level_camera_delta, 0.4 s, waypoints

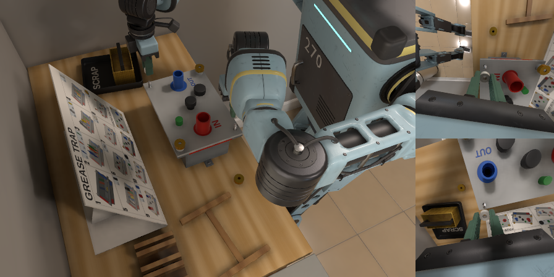R -145 667 728, 1 100 0, 41 0 -91, 21. L 112 667 572, 0 100 -1, -97 0 -23, 20. Base. Camera 1705, 4 81 58, 100 -5 0

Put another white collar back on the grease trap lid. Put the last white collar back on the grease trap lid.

R499513500500500500496 L499514501501500500497 B500500500
